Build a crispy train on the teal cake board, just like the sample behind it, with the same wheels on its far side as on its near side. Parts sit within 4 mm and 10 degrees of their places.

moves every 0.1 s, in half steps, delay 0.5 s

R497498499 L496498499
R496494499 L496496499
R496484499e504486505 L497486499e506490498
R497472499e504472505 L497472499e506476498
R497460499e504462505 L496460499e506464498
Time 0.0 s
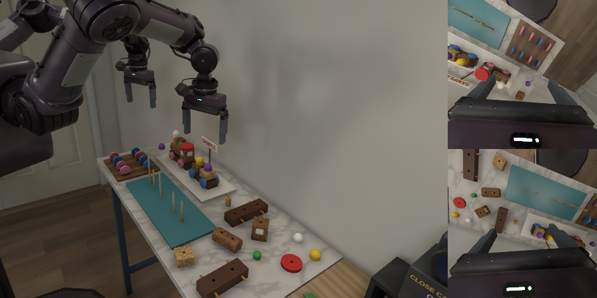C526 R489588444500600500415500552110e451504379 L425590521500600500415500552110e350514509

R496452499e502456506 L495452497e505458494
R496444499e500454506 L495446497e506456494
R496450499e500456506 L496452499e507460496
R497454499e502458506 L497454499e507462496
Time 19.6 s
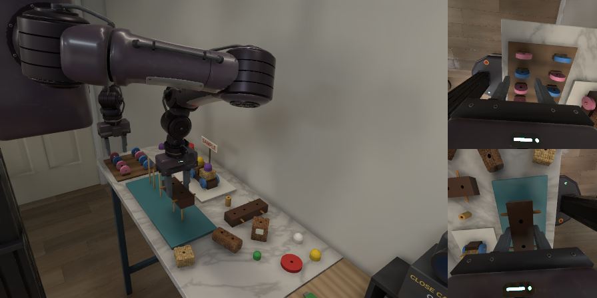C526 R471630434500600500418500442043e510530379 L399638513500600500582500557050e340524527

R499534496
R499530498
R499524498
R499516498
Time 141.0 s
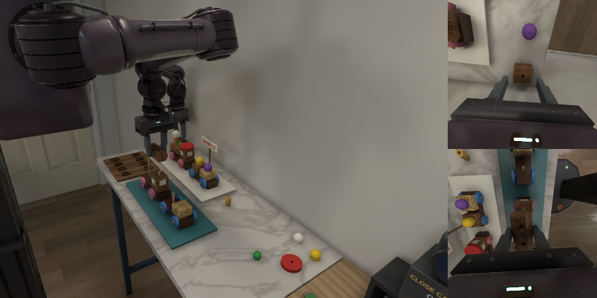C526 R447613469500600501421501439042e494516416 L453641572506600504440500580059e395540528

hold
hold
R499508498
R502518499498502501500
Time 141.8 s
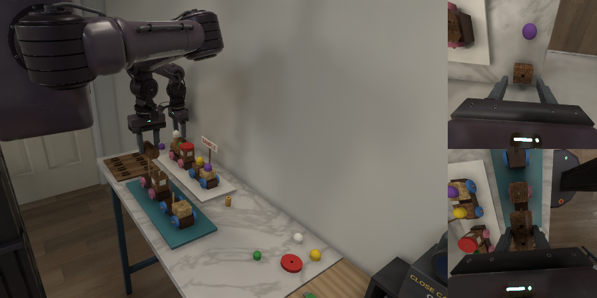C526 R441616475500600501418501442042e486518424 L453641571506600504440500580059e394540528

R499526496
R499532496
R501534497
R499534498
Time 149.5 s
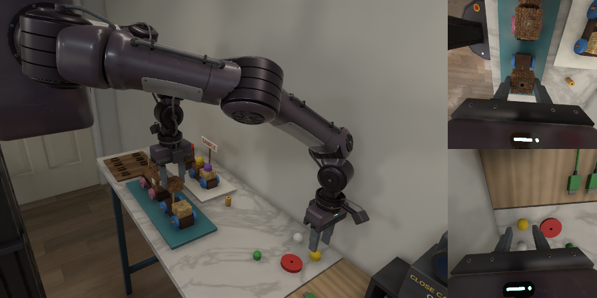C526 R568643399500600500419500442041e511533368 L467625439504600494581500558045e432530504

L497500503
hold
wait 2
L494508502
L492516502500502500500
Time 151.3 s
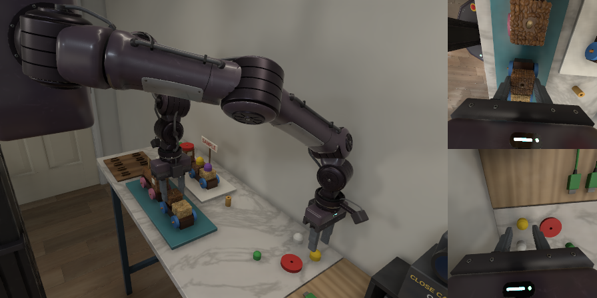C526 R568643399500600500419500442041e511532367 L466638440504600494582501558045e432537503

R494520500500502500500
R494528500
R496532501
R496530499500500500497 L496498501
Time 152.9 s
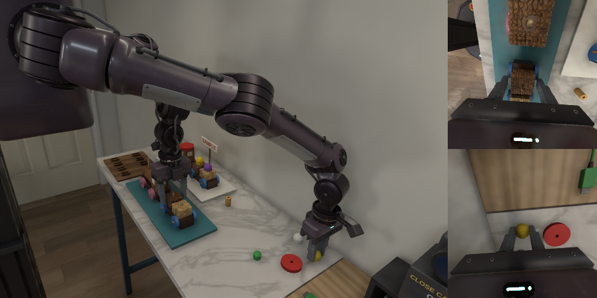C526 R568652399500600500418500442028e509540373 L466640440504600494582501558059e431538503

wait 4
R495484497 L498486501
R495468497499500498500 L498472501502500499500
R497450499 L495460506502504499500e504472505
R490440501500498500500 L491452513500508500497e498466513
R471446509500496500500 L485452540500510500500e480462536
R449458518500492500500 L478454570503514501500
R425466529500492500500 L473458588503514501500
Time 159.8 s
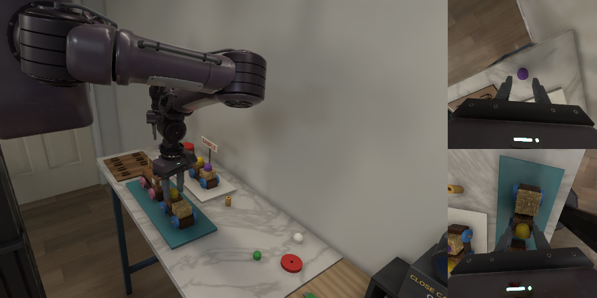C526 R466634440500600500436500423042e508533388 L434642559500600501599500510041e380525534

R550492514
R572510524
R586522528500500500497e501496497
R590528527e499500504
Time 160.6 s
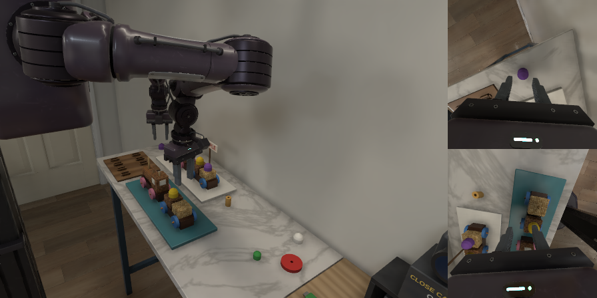C526 R477624444500600500436500423039e510527384 L433642558500600501599500510041e380525534

R553540515e487522527
R527530506501500497500e490518522
R506520500
hold
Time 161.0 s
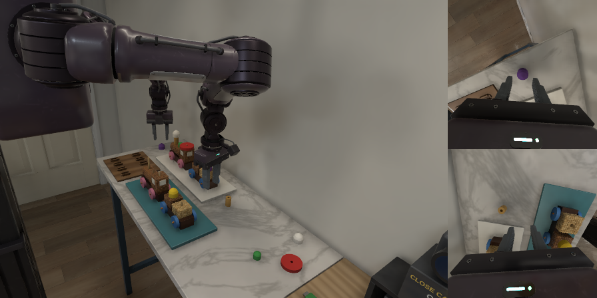C526 R497632451499600500436499423033e509527386 L434642559500600501599500510041e379525534

R499500496
hold
hold
R499508496502502499497
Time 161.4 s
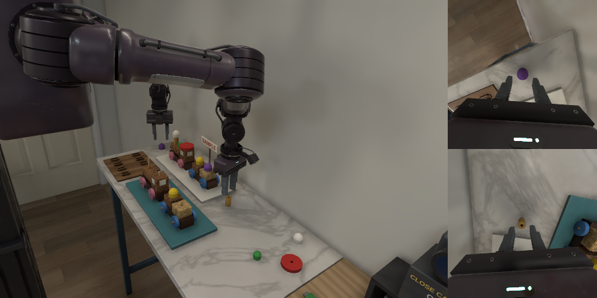C526 R509641455499600499436499423030e507532391 L434642559500600501599500510041e379525534

R499520496502502499496
R499530496
R499532498
R499530498
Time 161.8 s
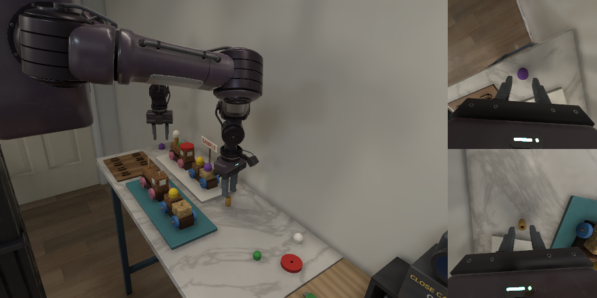C526 R509642455500600500436500423030e507532392 L433642558500600501599500510041e379525534

R499522496501500497497
R499510496
R499502496500500500497
hold
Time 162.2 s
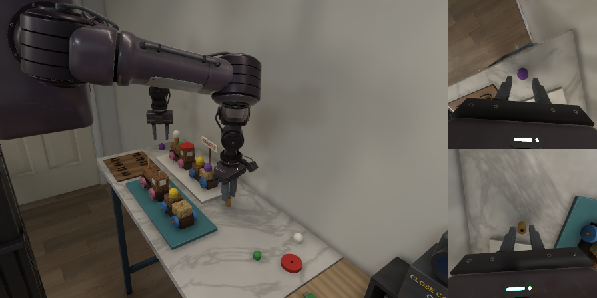C526 R509647455500600500436500423026e506535392 L433642558500600501599500510041e379525534

R497498499500500500497
hold
hold
R499500496
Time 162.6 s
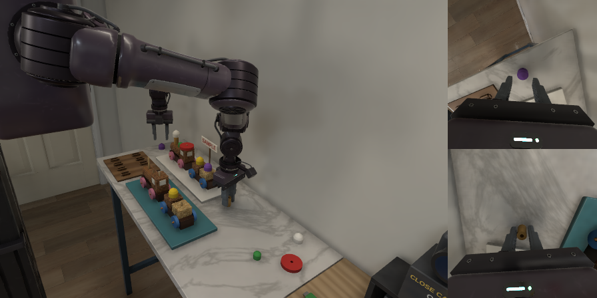C526 R509651454501600501436501423020e505538393 L433642559500600501599500510041e379525534

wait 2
R499486496
R499468496
R499448498
R494438500
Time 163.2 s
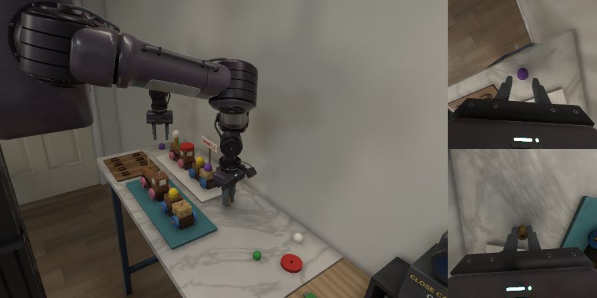C526 R509651455501600500436501423018e505538393 L433642559500600501599500510041e379525534

R471440507501500502500
R446446517e500474513
R424450524
R411454530
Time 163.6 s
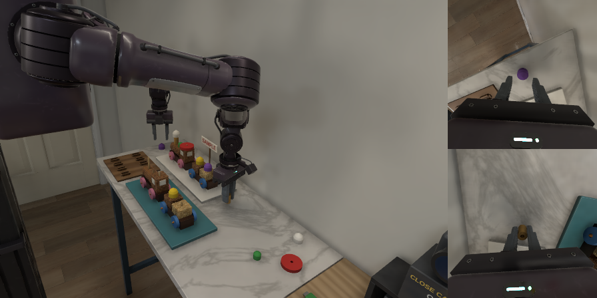C526 R509646454501600500436501423018e506536392 L434642559500600501599500510041e380525534

R407456531
R405458531
R403462530
R403464530e470478559
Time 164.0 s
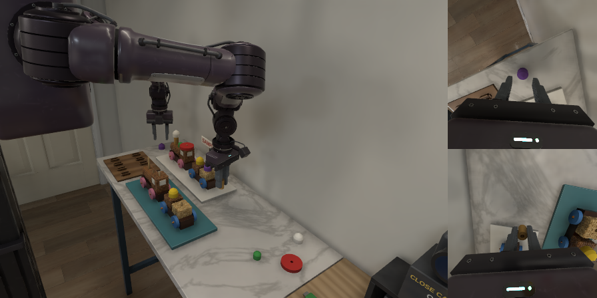C526 R501634457500600501436501423018e508530391 L434642558500600501599500510041e379525534

R403464532e464466566
R403466532e455464572
R399470533e447458571
R403474532e441460566
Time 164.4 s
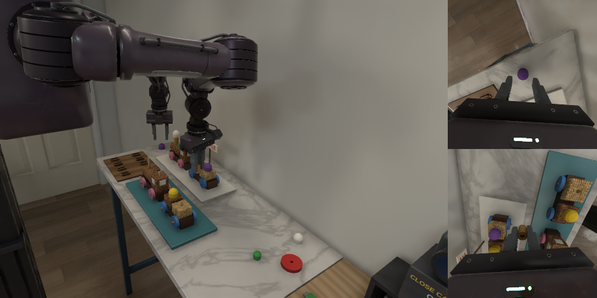C526 R480624465500600501436501423018e505527399 L433642559500600501599500510041e380525534

R414484527e446484554
R427492520e451502544
R454504512
R480518504
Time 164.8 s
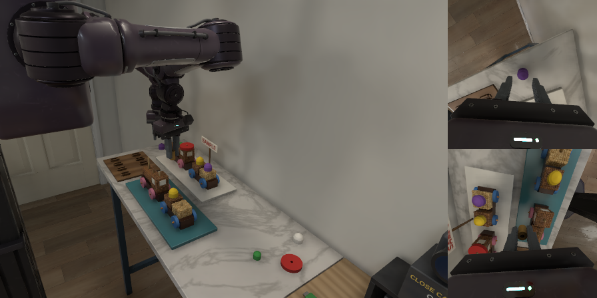C526 R458617472500600500436500423018e497521412 L433642559500600501599500510041e380525534

R496514499
hold
hold
hold
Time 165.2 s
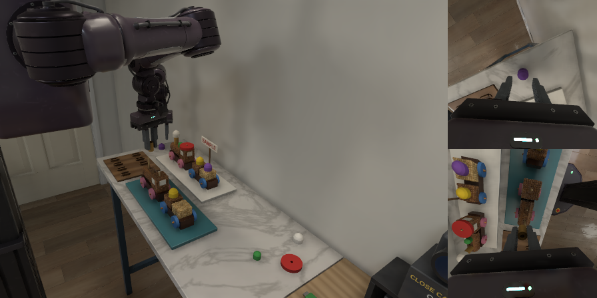C526 R440614478500600500436500423018e485516425 L433641559500600501599500510041e380525534

R497508497
R496518495
R498520494
R501518496
R499524498500500500500
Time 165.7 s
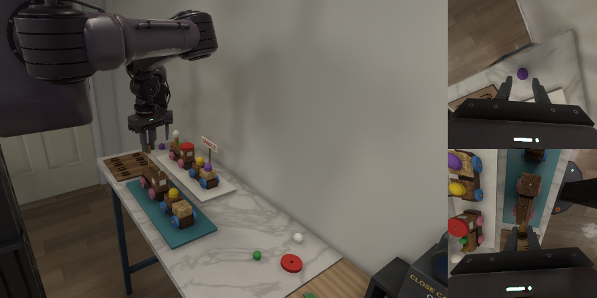C526 R439617479500600500436500423018e483518426 L434642558500600501599500510041e380525534

R499532498
R499536496
R499536496
R499530498
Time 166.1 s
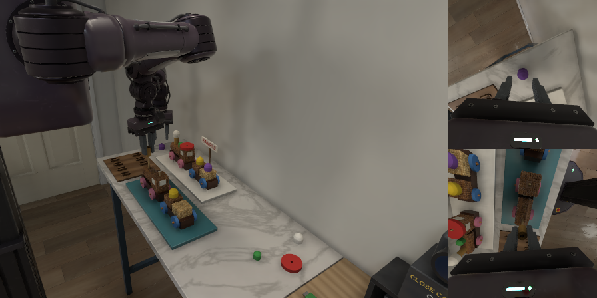C526 R439620478500600500436500423018e483520427 L433642559500600501599500510041e380525534

R499518496
R501508496
Re498510501
hold
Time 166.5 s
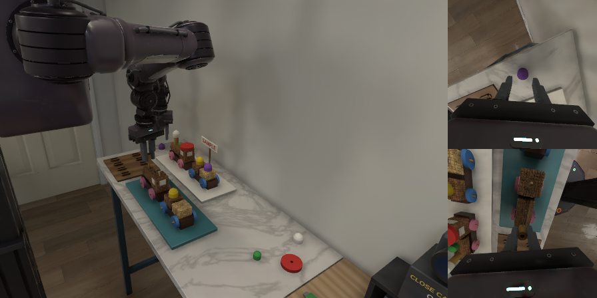C526 R439627478500600500436500423018e481524427 L433642559500600501599500510041e380525534

hold
R499500498500500500514 L499510498500502500497
L501524497498502501496
L501532497
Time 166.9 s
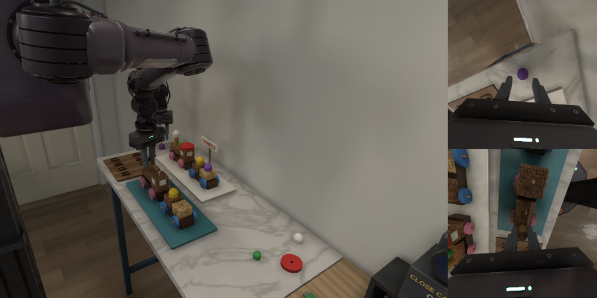C526 R439632478500600500436500423018e480527428 L433642559500600501599500510041e380525534

L500536500
L499532498
L499524496502500499497
L499512496
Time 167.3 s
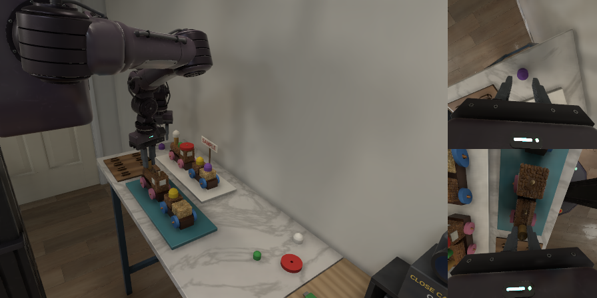C526 R439632478500600500436500423018e480528427 L434643559500600501600500510041e381525534

L497502497500500500497
hold
L499498496500500500497
hold
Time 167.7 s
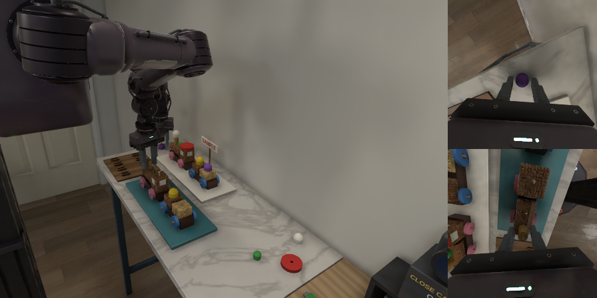C526 R439632479500600500436500423032e480528428 L434651559499600499600501509037e385530533

hold
R499498496 L499498498500500500497
hold
L499498498500500500496
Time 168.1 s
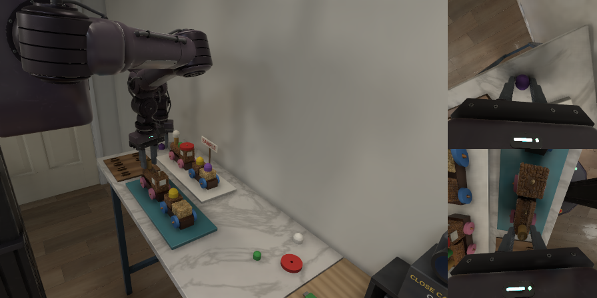C526 R439632479500600500436500423032e480528428 L434653559500600500600501509031e385531532

L499498496502500499509
hold
hold
L499498498500500500497
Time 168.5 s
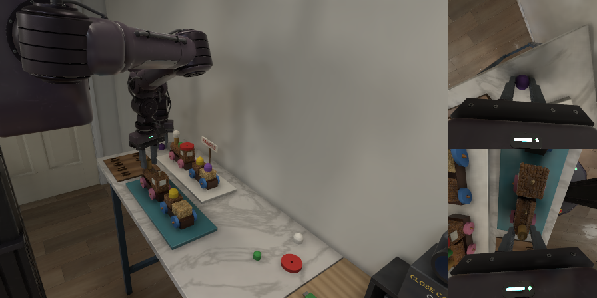C526 R439632478500600500436500423032e480528428 L434653559500600499600501509028e385531532

L499498498500500500509
hold
hold
hold
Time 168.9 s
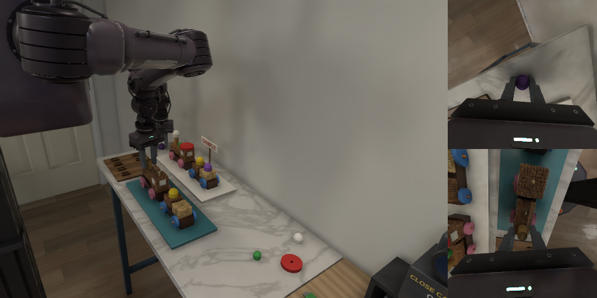C526 R439632479500600500436500423032e480528428 L434653559500600500600500509027e385531532

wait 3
R499484496 L499484498
R501470496 L499468498
R505456494 L499448496
R512450486500500500537 L500432494
R536460468 L502418485
R560478450 L506412473e479460506
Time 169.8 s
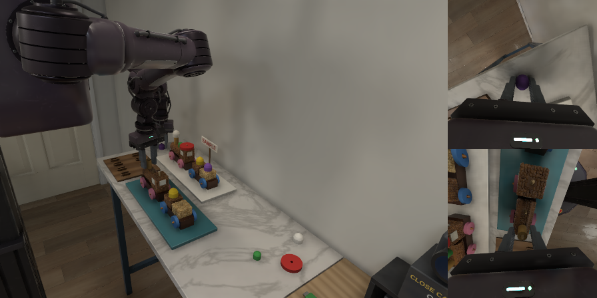C526 R439631478500600500436500423032e480528428 L434652559500600500600500509027e385531532

R577492437 L514416452e482460501
R585500430 L521426433e490468501
R585504430 L523440420
R583508430 L525452411
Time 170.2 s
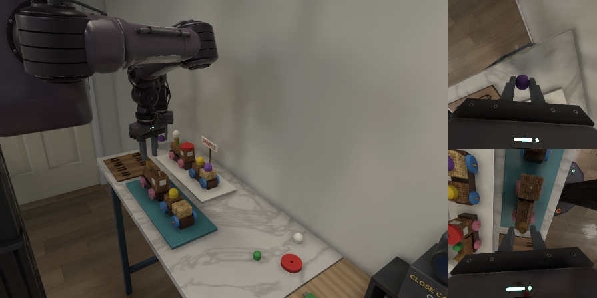C526 R441622477500600500436500423032e484523426 L434640558500600500600500509027e380525534

R584510432e540488427 L527462404e511496501
R584512432e533484425 L529470399e531488499
R583514430 L529478397
R585514430 L529482397
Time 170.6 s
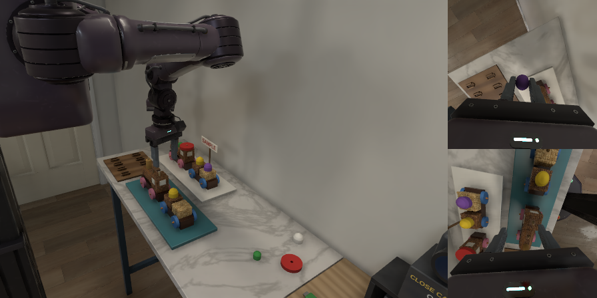C526 R459621463500600500436500423069e497519412 L438623547500600501600500509027e374517534

R583516430 L529488397
R582516433 L531490396
R582518433 L529494397e569502485
R584518432e505510429 L529496399e575498479
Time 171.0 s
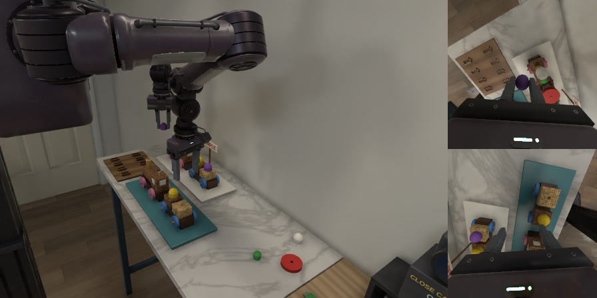C526 R477623449500600500436500423069e507517395 L444615526500600500600500509027e377514534

R583518430e500516433 L531500398
R581520431e498520438 L531502396
R582522433e494522445 L529506397
R582520433 L529506397
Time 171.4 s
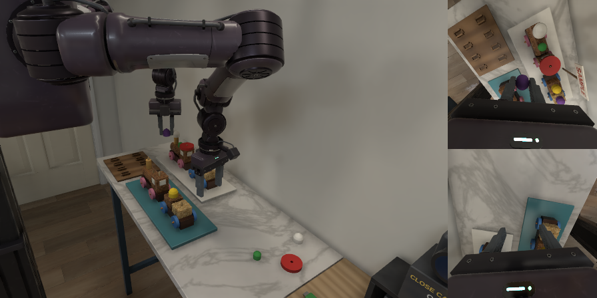C526 R496627434500600500436500423069e512516376 L451613504500600500600500509027e388514533

R581522435e494518466 L528510399
R581524435e494522473 L528512399
R579524436e495518483 L528514401
R579526436 L528516401
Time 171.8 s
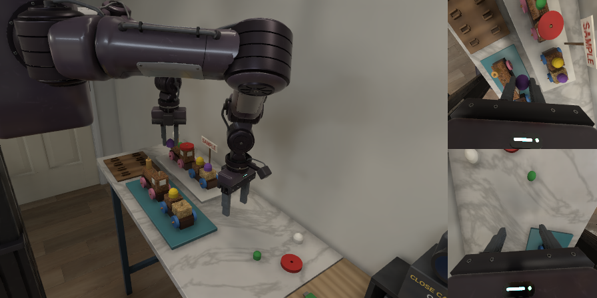C526 R515632419499600500436500423069e512519360 L458613481500600500600500509027e406515527

R572528442 L526520402
R560530450 L526524406
R539526469499498498500 L523526413
R515522487 L519530427499498498500
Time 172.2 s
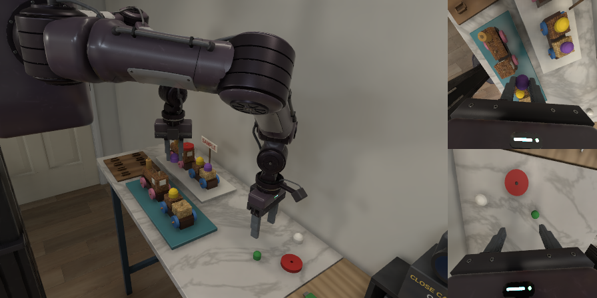C526 R534637405499600500436500423069e510522350 L465616459499600500600501509027e423519515

R501512497 L509530455
L501524483
L499512496
hold
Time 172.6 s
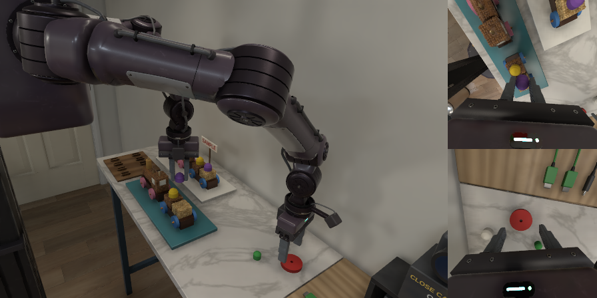C526 R549644393499600500436500423069e510526350 L472621437499600500600501509027e437524498

hold
hold
hold
hold
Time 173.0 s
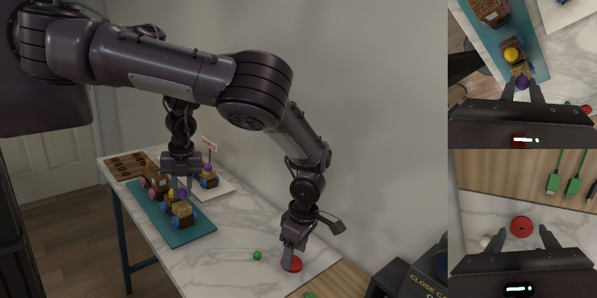C526 R551647392500600500437500423069e510528351 L475627428500600500600500510027e442530488

R494496502 L495500504
R492496502 L493500504
hold
hold
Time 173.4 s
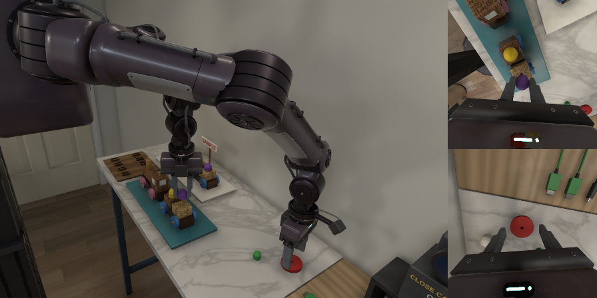C526 R551647392500600500437500423069e510528351 L475627428500600500600500510027e442530488

hold
Re501508502 L496508501
L496516501
L496516501
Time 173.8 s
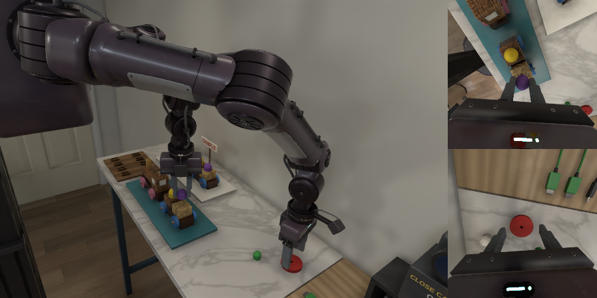C526 R550647392500600500436500423069e510528351 L474627429500600500600500510027e441530488

L498514501
L496516501
L496516501
L497514499
L498512501
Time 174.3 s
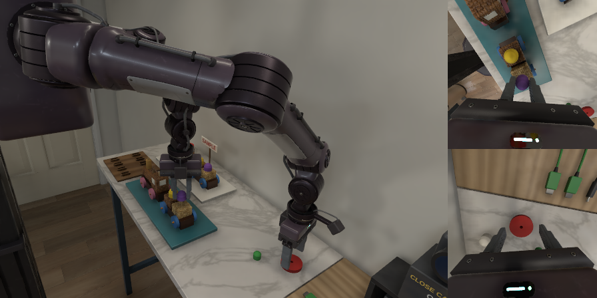C526 R550647392500600500437500423069e510529350 L474629429500600500600500510027e441532488

L496506501
hold
hold
R499510503500502500497 L496500501498500501515
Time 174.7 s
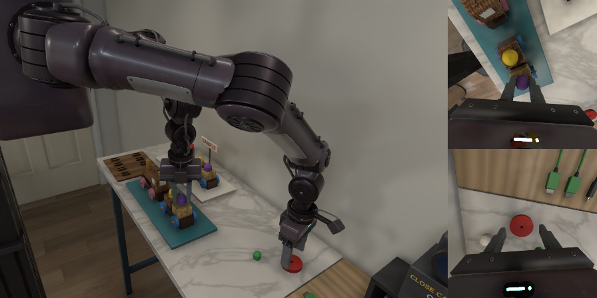C526 R550647392500600500436500423069e510529350 L474633429500600500600500510027e441534487

R499520504
R497524503
R498522501
R498512501
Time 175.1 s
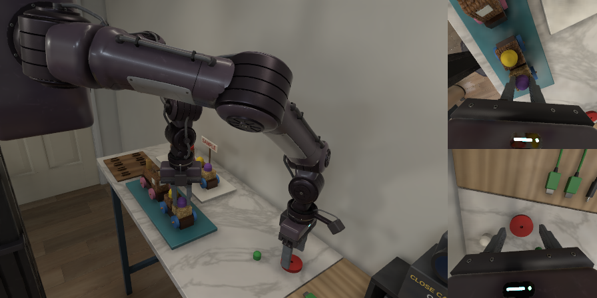C526 R550647392500600500437500423069e510529350 L474635429500600500600500510027e441535487

R496502499499500498497
R496498499 L497498499
R498496501500500500497
hold
